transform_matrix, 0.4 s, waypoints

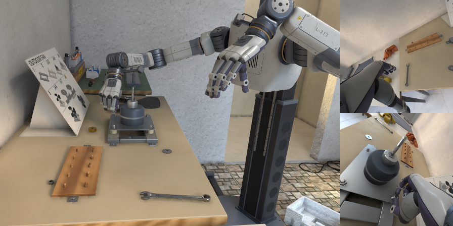R 621 -210 45, -1 0 -100, 62 79 -1, 2, tips 18 34 106, 19 57 108, 7 45 63, -10 43 56, -22 42 51. L 544 315 257, 0 0 -100, -100 4 0, 96, tips 15 12 123, 21 -106 124, 4 -106 125, -13 -107 122, -28 -104 102. Base. Camera 1068 815 414, -55 -78 -31, -83 56 6
right matrix: -0.786 0.618 -0.006 0.621 0.618 0.786 -0.005 -0.210 0.002 -0.008 -1.000 0.045; gripper: 0.002; thumb: 0.018 0.034 0.106; index: 0.019 0.057 0.108; middle: 0.007 0.045 0.063; ring: -0.010 0.043 0.056; little: -0.022 0.042 0.051
left matrix: -0.044 -0.999 0.001 0.544 -0.999 0.044 0.001 0.315 -0.001 -0.001 -1.000 0.257; gripper: 0.096; thumb: 0.015 0.012 0.123; index: 0.021 -0.106 0.124; middle: 0.004 -0.106 0.125; ring: -0.013 -0.107 0.122; little: -0.028 -0.104 0.102
base: 0.000 0.000 0.000

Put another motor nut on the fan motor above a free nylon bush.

right matrix: -0.789 0.614 -0.001 0.619 0.614 0.789 -0.003 -0.209 -0.001 -0.004 -1.000 0.035; gripper: 0.000; thumb: 0.019 0.043 0.102; index: 0.020 0.049 0.103; middle: 0.007 0.044 0.063; ring: -0.010 0.041 0.057; little: -0.021 0.042 0.051
left matrix: -0.044 -0.999 0.001 0.544 -0.999 0.044 0.001 0.314 -0.001 -0.001 -1.000 0.258
